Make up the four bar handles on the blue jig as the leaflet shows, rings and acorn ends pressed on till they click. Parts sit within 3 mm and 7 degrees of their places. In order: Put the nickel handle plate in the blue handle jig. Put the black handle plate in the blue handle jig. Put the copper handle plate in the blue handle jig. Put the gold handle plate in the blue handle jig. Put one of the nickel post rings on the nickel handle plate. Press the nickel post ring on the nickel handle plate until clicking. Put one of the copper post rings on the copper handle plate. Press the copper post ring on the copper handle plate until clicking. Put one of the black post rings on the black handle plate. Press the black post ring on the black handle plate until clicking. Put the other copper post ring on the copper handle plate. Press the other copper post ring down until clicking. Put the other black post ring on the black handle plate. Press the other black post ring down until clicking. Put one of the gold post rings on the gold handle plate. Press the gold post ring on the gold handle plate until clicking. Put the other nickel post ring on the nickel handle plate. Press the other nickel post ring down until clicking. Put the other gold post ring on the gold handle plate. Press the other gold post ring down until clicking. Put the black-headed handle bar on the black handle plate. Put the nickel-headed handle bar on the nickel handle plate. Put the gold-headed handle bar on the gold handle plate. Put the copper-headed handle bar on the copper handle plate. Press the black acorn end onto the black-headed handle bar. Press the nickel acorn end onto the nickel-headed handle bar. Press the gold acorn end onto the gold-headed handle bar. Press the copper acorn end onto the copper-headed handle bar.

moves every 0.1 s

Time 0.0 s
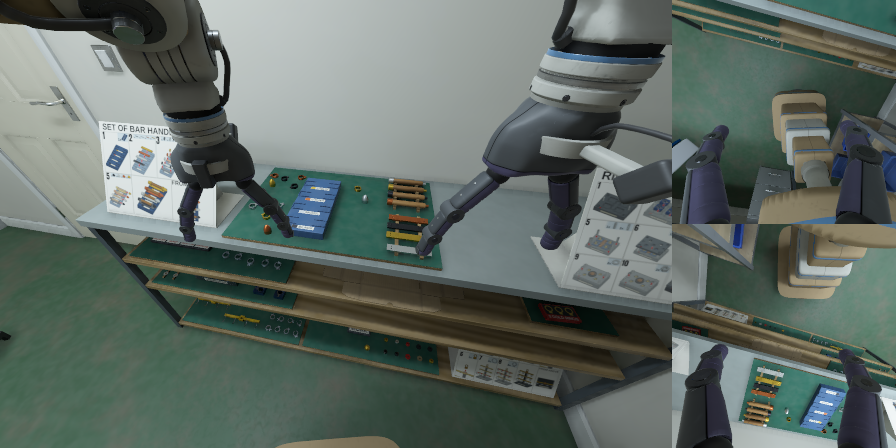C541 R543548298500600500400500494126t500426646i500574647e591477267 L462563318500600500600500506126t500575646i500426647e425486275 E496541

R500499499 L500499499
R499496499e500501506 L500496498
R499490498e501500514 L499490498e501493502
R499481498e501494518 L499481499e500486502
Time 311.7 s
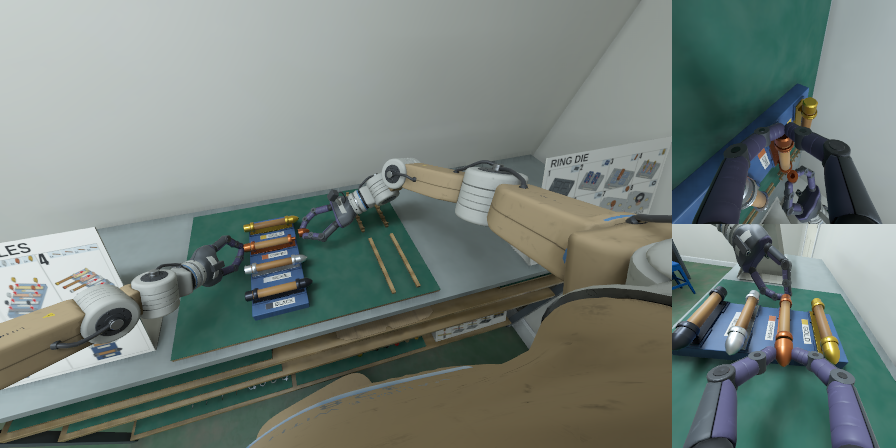C549 R479630358414546479473493596015t500484645i500515645e566569327 L435634345526555579484422560000t500508645i500494646e390566248 E474549

R497516500 L502501499
R498509498
hold
hold
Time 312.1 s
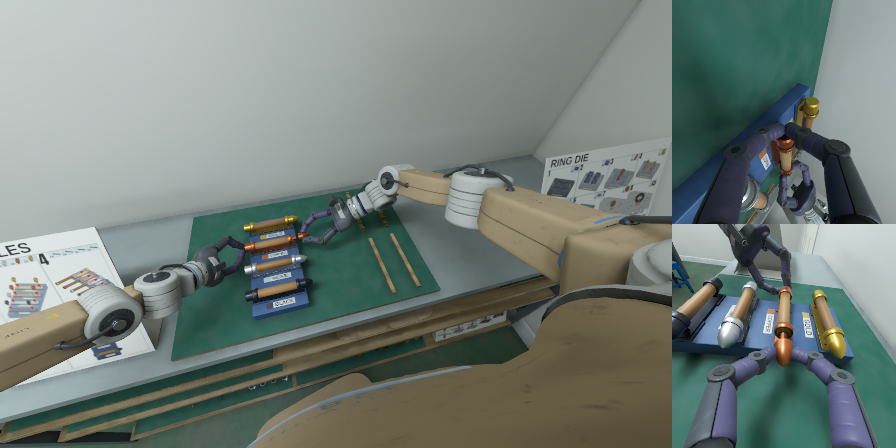C549 R479634358414546480473493596015t500484645i500515645e561571326 L436635345526555580484421560000t500508645i500494646e390566249 E474549

hold
R500498498 L500498499t500493497i500510495
Lt500486493i500521489
L499498499t500484492i500523487
Lt500482490i500526484
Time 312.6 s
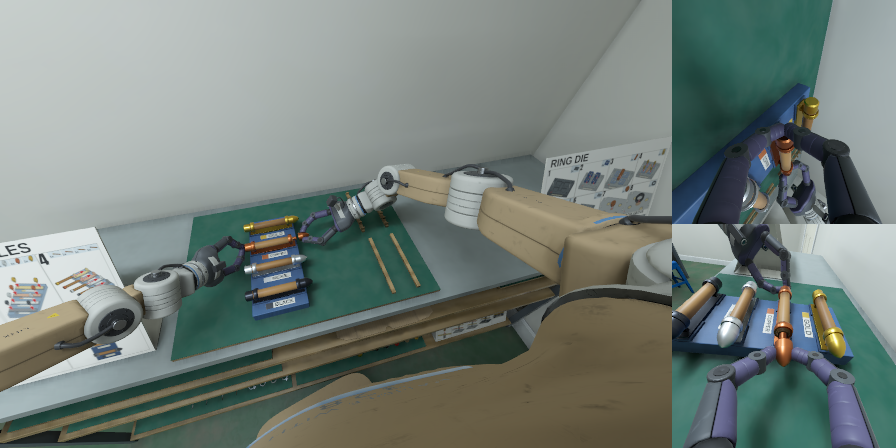C549 R479634358414546480474493596015t500484645i500515645e561570326 L435635345526555580484421560000t500506645i500496646e390566249 E474549

Lt500479488i500530480
Lt500477486i500533477
Lt500474484i500537473
Lt500472482i500540469
Lt500477486i500534476
Lt500484491i500526484
Lt500490494i500517490
Lt500497498i500507497
Lt500501499i500501499
Lt500501499
Li500501499
hold
R500498497
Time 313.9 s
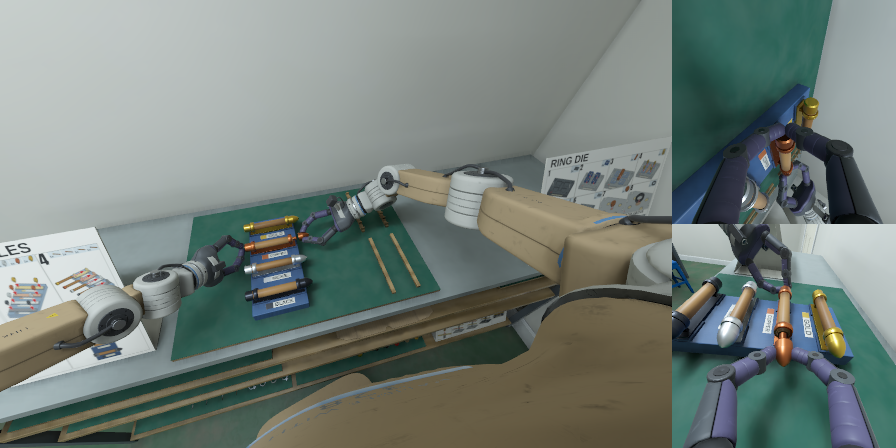C549 R478634358414546480474493596015t500484645i500515645e561570326 L435634345526555580484421560000t500509644i500494645e390566249 E474549

R499497496 Lt500503501i500498502
R499497496
Lt500501501i500499501
R500498497 Li500501500
Lt500498501
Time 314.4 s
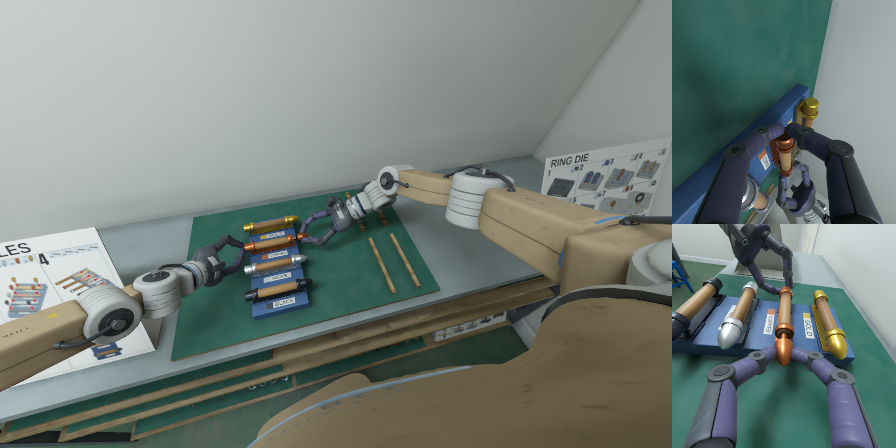C549 R478634358414546480474493596015t500484645i500515645e561571326 L435634345526555580484421560001t500511646i500493647e390566249 E474549

R500498497 Lt500500499i500504498
R498497496500502500500 Lt500488493i500521488
R496497495 L501498498t500477486i500535475
R496498495 L502498498500500501500t500474484i500537471
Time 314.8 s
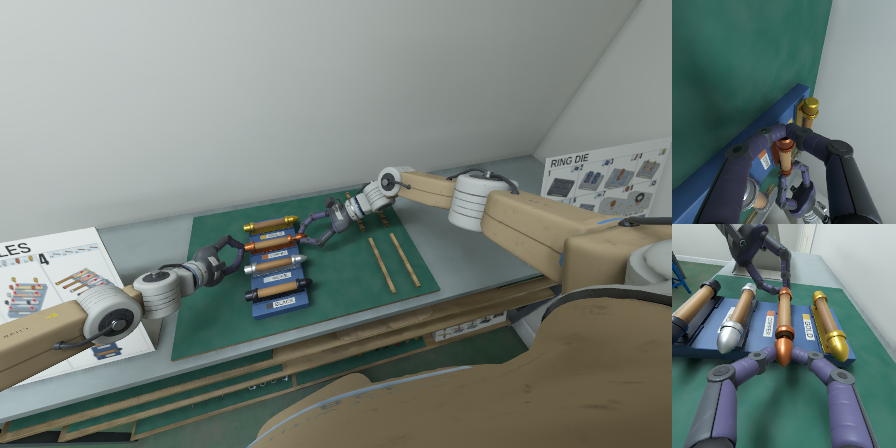C549 R477634357413546481475493597015t500484645i500515645e563572326 L435634345526555580484421560000t500508644i500498644e390566249 E474549

R494498496 Lt500481489i500528480
R493498496 L503499499t500503502i500496503
R493498495 Li500495503
L504498499i500497502
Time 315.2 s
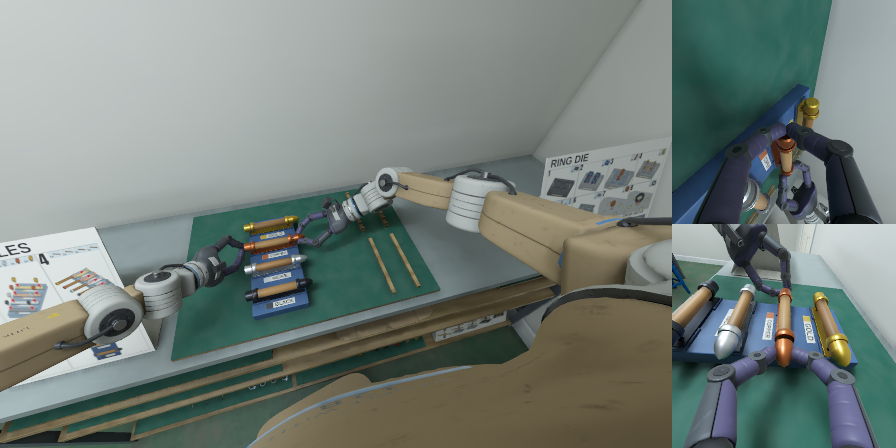C549 R475634357413547482476493597015t500484645i500515645e562572326 L435635345524555580484421560000t500510646i500496646e390566249 E474549

R496498496 Lt500499501
Lt500497500
Li500499501
R496498496 L505498499t500498499i500502499
R494498495 L507498500t500486493i500519489
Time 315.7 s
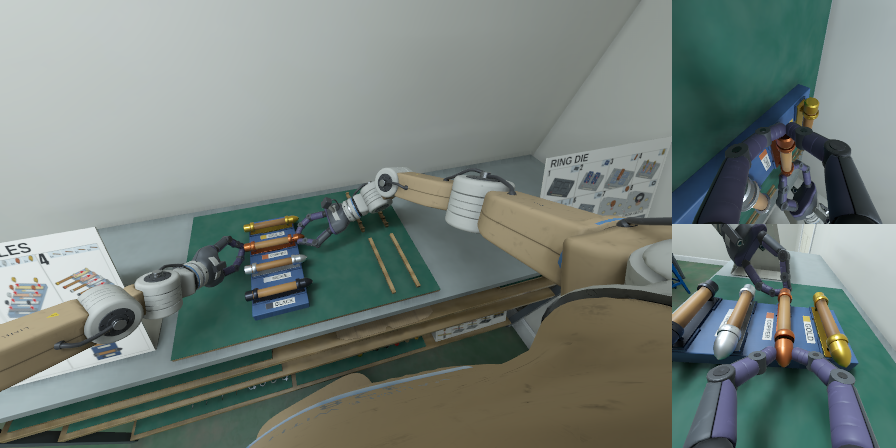C549 R475634357413547482476493597015t500484645i500515645e562572326 L435635345524556580484421560000t500509646i500496646e390566249 E474549

R491497495 L509498500t500476485i500533476
R490497494 L511498500t500471481i500539469
R490497494 L512498499
R492497494500500501500 Lt500472482
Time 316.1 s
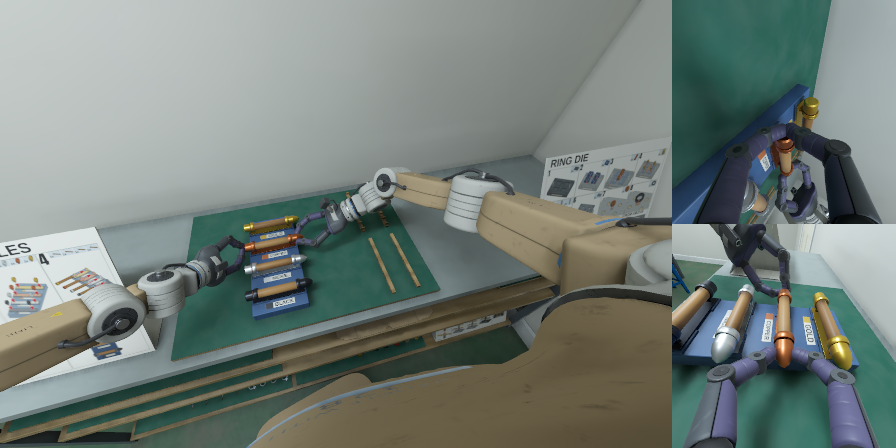C549 R474634357414547482476493597015t500484645i500515645e561572326 L436634346523556580484421559000t500507645i500498644e391566249 E474549

hold
hold
R495497496t500525487i500464479 L504498498
R498497496t500511496i500483494 L499498497
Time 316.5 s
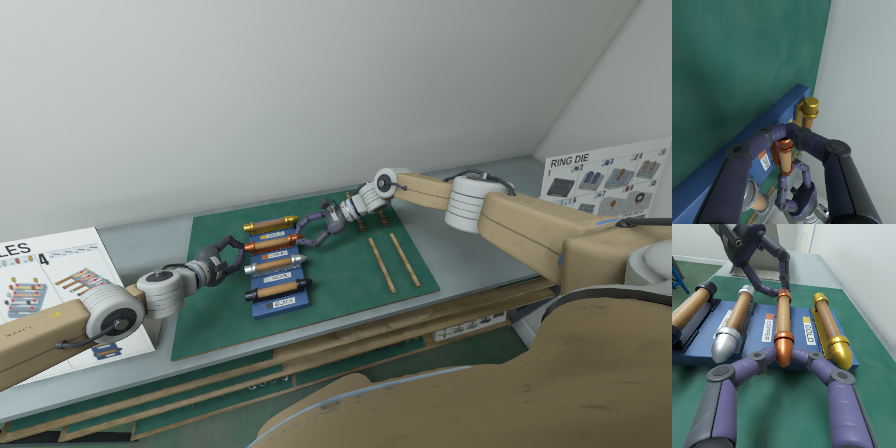C549 R474634356413546482476493597015t500484645i500515645e562572325 L436634345524555580484421560000t500507645i500498644e391566249 E474549

Rt500499500i500501500 L496499497
Rt500497500i500502500 L495499497i500537471
Rt500496500i500504500 L495499497t500480488i500528481
R500497498t500494500i500506500 L494497498t500495497i500507496
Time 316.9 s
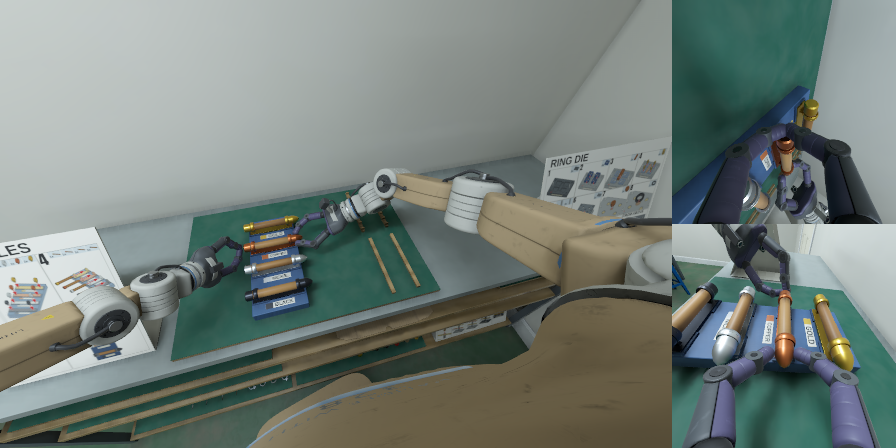C549 R474634356413546482476493597023t500480645i500520646e561573325 L434634345525555579484421560000t500508645i500497645e390566248 E474549

R503494499t500495501i500507501 L492489497t500517501i500479502
R506490500t500494501i500508501 L490479495t500524501i500470502
R506483499t500485501i500515501 L488470489t500523501e482478492
R503476498i500513500 L487464482
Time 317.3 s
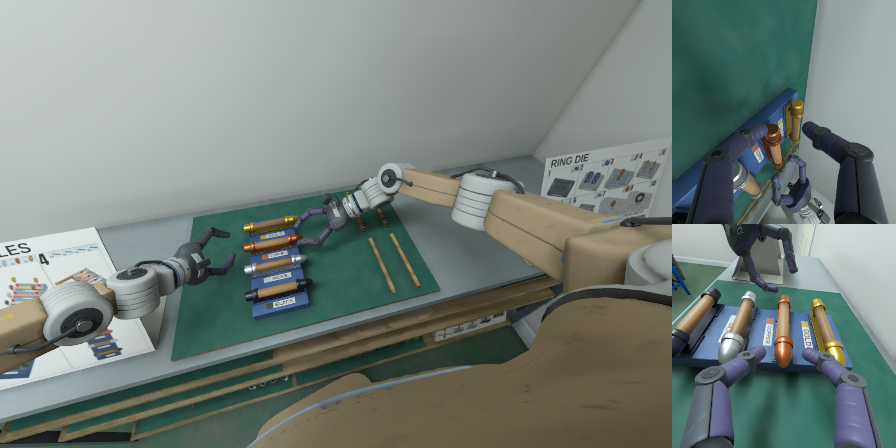C549 R476629357413546482476493597048t500467646i500532647e565572326 L429625342525555580484421560044t500531646i500471647e384561245 E474549

R501470498e513488505 L490464475t500504500
R500467498e513486506 L494468472
R500468498e509488505 L496474475
R500473498 L498480480
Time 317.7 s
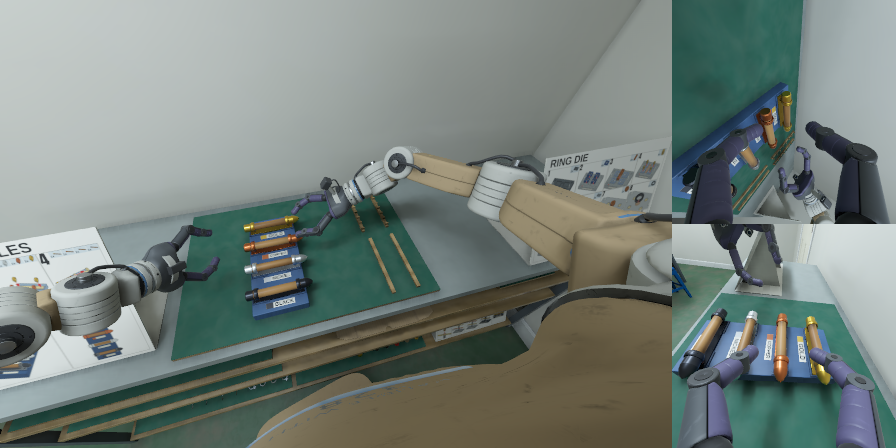C548 R475617357413546482476493597059t500462646i500538647e572567328 L427614332525555580484421559049t500534646i500467647e375552237 E474549

R501483499 L499489488
hold
R500498499
hold
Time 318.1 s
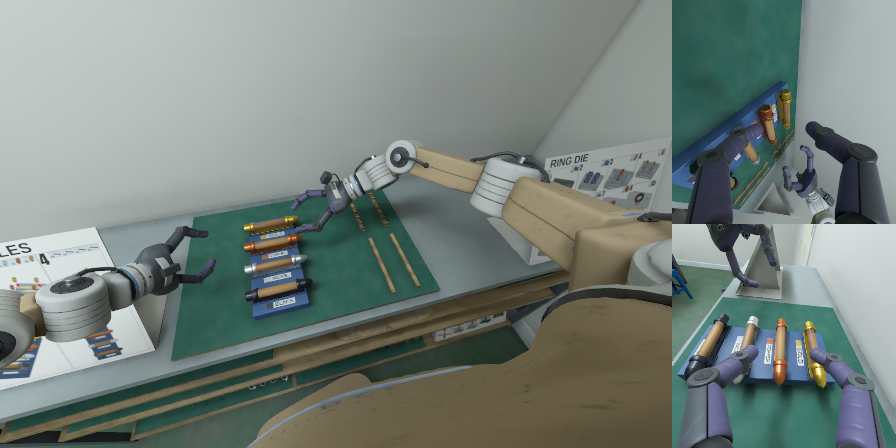C549 R475615357413546482476493597059t500462646i500538647e573566328 L427612330525555579484421560049t500533646i500467647e374550235 E474549

hold
hold
R501498498
L501499499
hold
hold
L500499498
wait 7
R500499499
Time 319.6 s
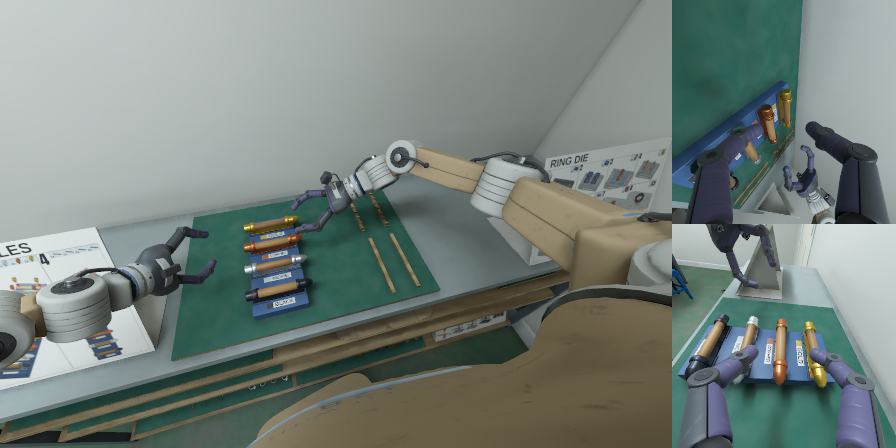C549 R476614357413546482476493597059t500462646i500538647e573566328 L427612330525555579484421560049t500533646i500467647e374551235 E474549

hold
hold
hold
hold
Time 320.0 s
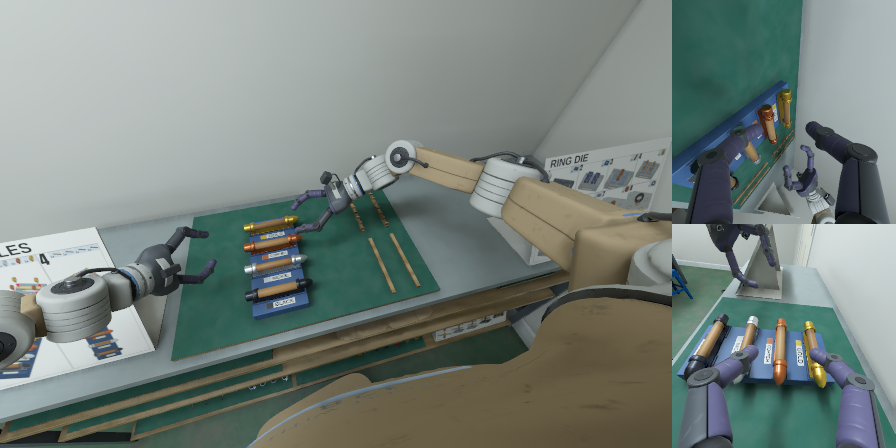C549 R475615357413546482476493597059t500462646i500538647e573566328 L427612330525555579484421560049t500533646i500467647e374551235 E474549

hold
hold
hold
hold
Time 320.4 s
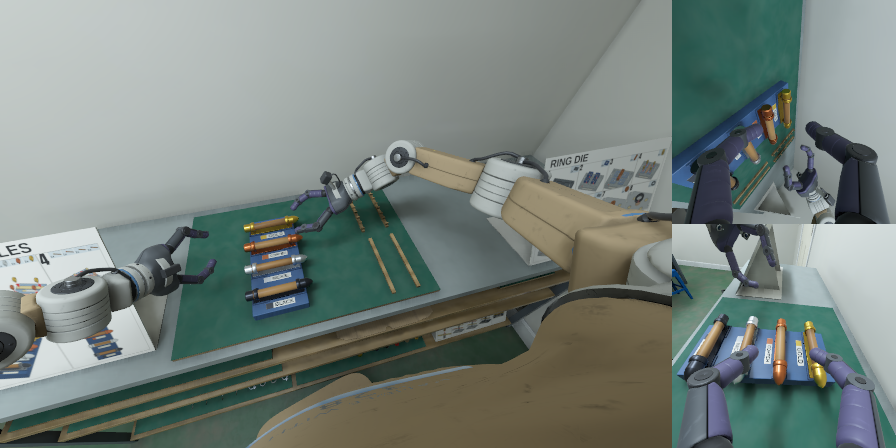C549 R475615357413546482476493597059t500462646i500538647e573566328 L427612330525555579484421560049t500533646i500467647e374551235 E474549

done
